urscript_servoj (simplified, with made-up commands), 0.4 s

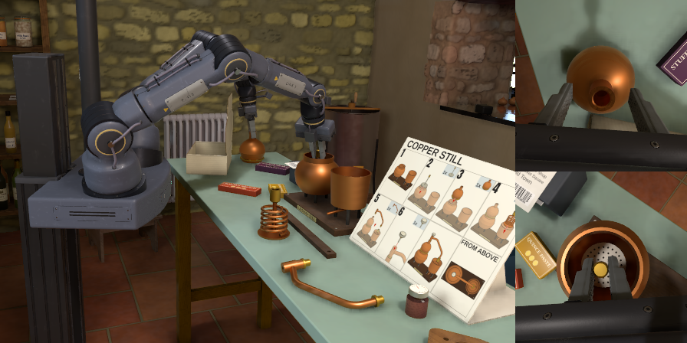R joints -20 65 12 57 -19 48 154, 626 124 166, 22 38 -90, 87 -50 0, 16. L joints 34 45 -35 58 23 60 121, 433 661 117, 15 1 -99, 10 -100 0, 66. Torso joints 581. Base. Camera 380 -1440 546, 4 96 -27, 100 -3 3
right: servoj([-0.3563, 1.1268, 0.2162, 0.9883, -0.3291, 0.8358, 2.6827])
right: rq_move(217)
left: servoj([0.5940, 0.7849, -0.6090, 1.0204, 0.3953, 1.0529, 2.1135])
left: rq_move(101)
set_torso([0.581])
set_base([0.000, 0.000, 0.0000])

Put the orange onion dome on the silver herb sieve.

right: servoj([-0.3587, 1.1277, 0.2132, 0.9876, -0.3314, 0.8363, 2.6849])
right: rq_move(254)
left: servoj([0.5989, 0.7998, -0.6053, 1.0208, 0.4012, 1.0369, 2.1149])
